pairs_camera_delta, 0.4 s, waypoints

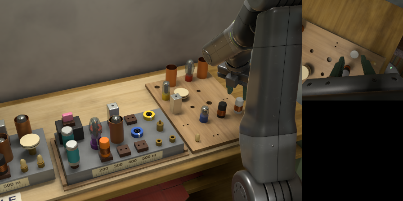R 273 -24 1176, 19 61 77, 79 37 -48, 42. Base. Camera 1575, 1 -81 -59

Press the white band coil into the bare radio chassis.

position x=+11 y=+0 z=+6 rotation rx=+0.6 ry=+0.8 rz=-0.3
